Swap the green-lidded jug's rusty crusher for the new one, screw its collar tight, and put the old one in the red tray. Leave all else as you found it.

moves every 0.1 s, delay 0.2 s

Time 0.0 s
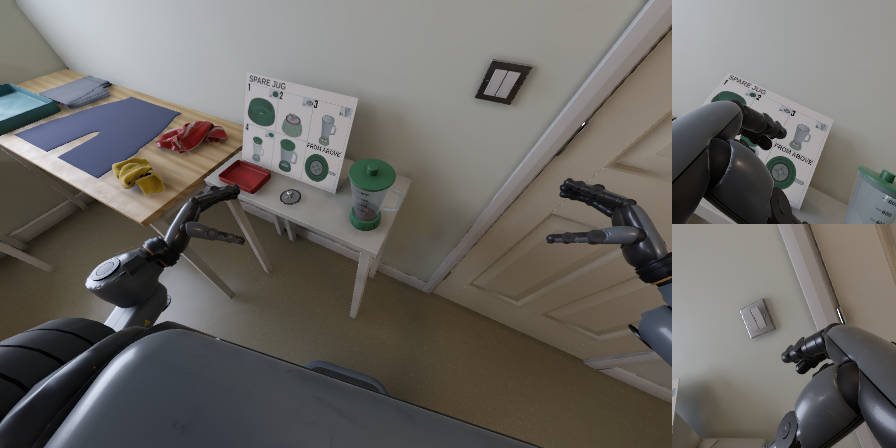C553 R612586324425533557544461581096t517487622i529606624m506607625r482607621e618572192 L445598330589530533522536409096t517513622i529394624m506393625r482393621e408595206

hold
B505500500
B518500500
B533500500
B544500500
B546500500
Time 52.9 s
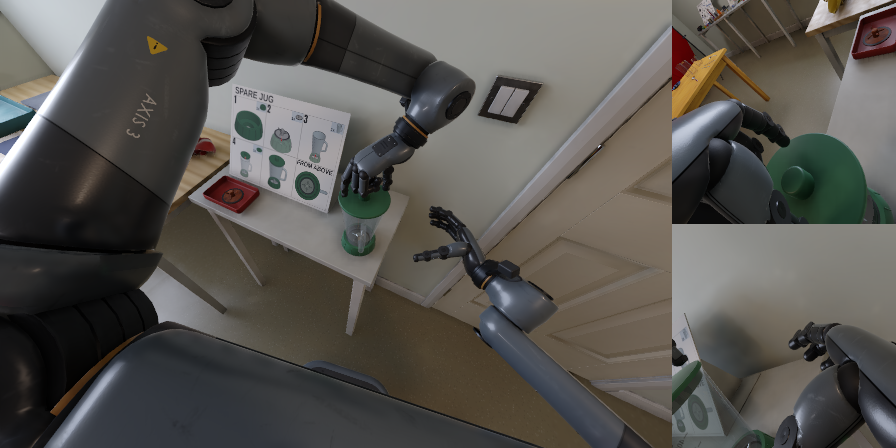C553 R553614329414529542543500590096t518476618i531621613m506623615r480622611e611594203 L516593342499600496591503541054t517502624i528406625m506456575r487460567e468514320

L499500501500442500500
L499500501499442500500e462498503
L499500501500442500500
L500499500500442500500
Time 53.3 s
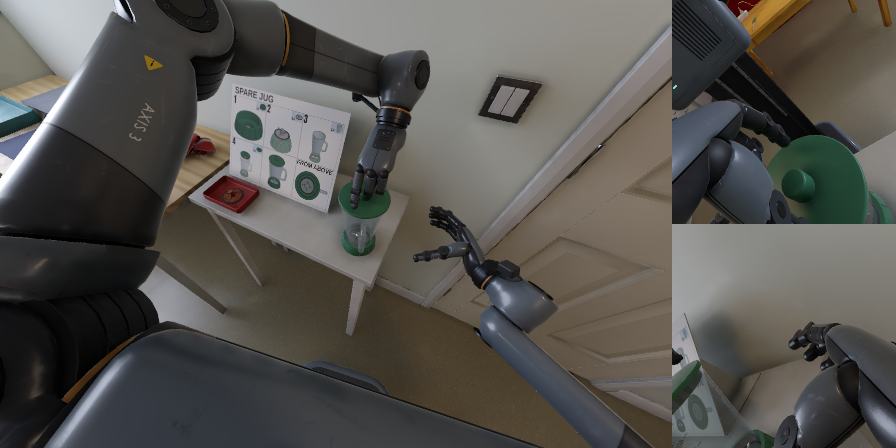C553 R553614329414528542543500590096t518476618i531621613m506623615r480622611e611594203 L516593342499600496528504596054t517502624i528406625m506456575r487460567e458519324

L500499499500443499500e451487488
L500500500501442499500
L500499500501446500500e453491483
L500499500500456499500
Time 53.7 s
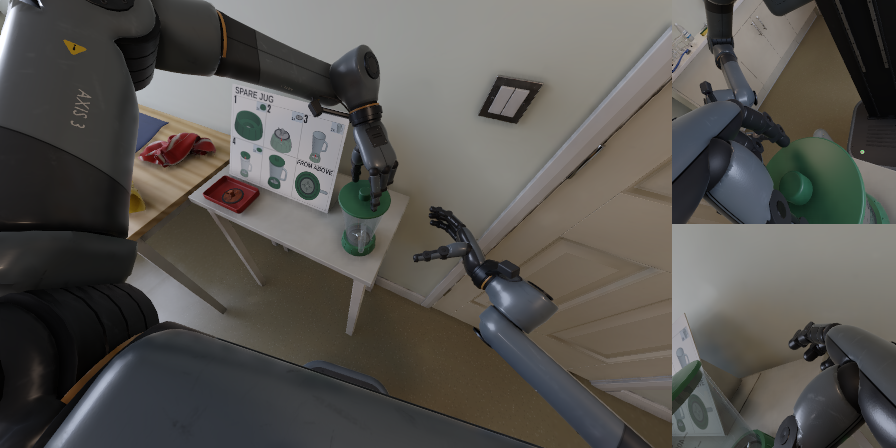C553 R553614329414528542543500590096t518476618i531621613m506623615r480622611e611594203 L516593342499600496446503584054t517502624i528406625m506456575r487460567e440514321

L500499500501470499500
L500500500501485499500
hold
hold
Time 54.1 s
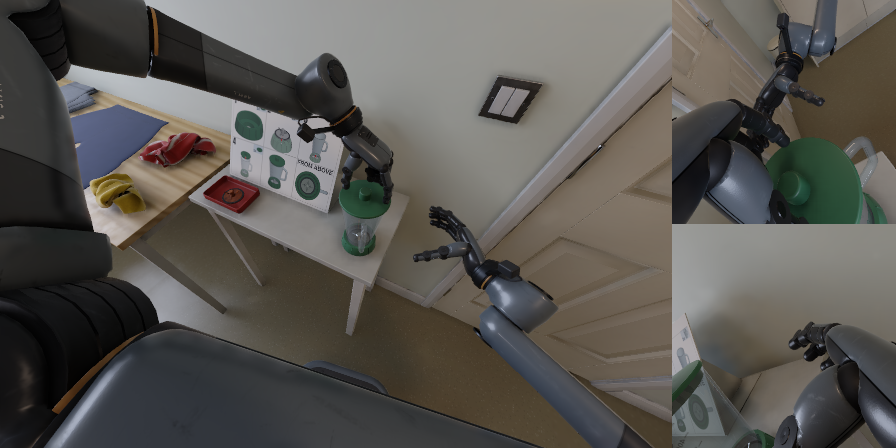C553 R553614329414529542543500590096t518476618i531621613m506623615r480622611e611594203 L516593343499600497406500534054t517502624i528406625m506456575r487460567e426511315

hold
hold
hold
hold
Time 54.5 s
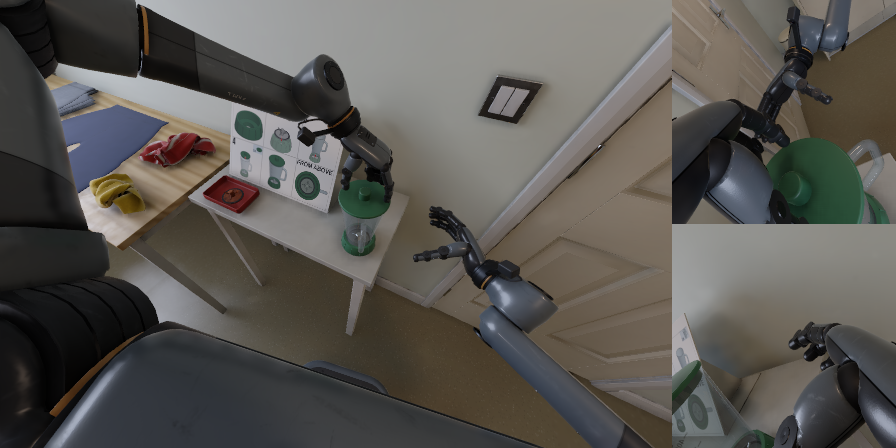C553 R553614329414528542543500590096t518476618i531621613m506623615r480622611e611594203 L516593343500600497405501530054t517502624i528406625m506456575r487460567e424510314

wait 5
L500505499
L500510499
L500511500
L500509500500502500500
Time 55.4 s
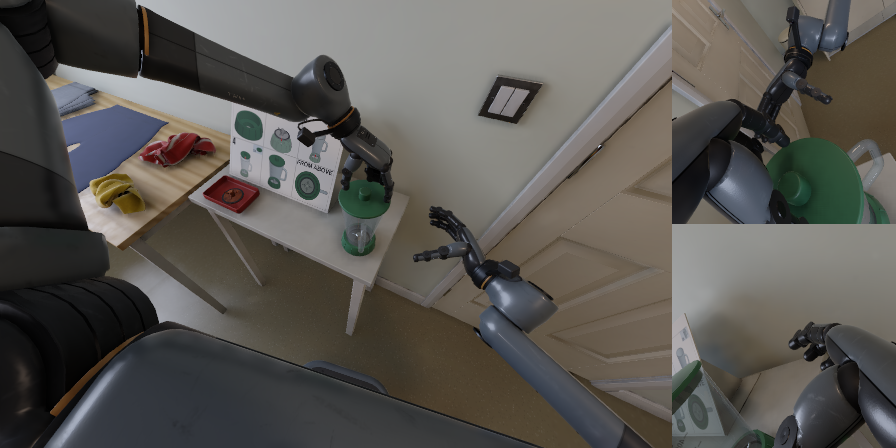C553 R553614329414528542543500590096t518476618i531621613m506623615r480622611e611594203 L516594342500600497405501530054t517502624i528406625m506456575r487460567e424511315

L500506500500511500500
L499506500500523500500
L499506501500538500500
L499506501500549500500
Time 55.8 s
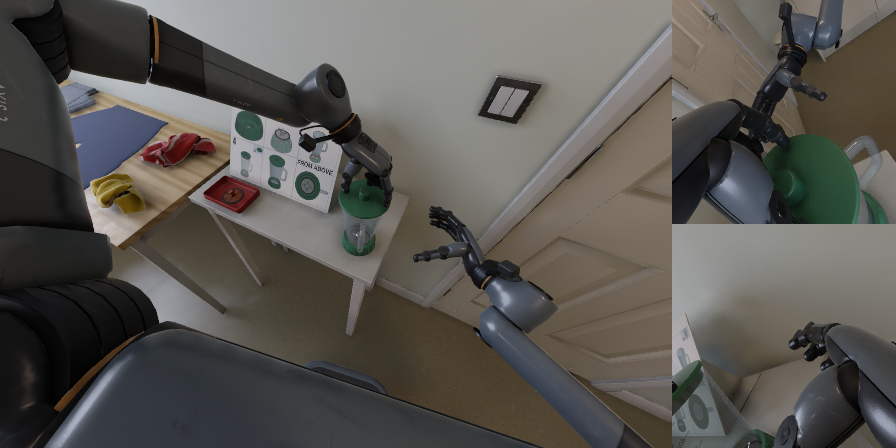C553 R553614329414528542543500590096t518476618i531621613m506623615r480622611e611594204 L517596343500600498407501536055t517502624i528406625m506456575r487460567e426513317

L500506501500554499500t500499500
L500506501499555499500t499498500
L500506501499555500500
L501507501500555500500
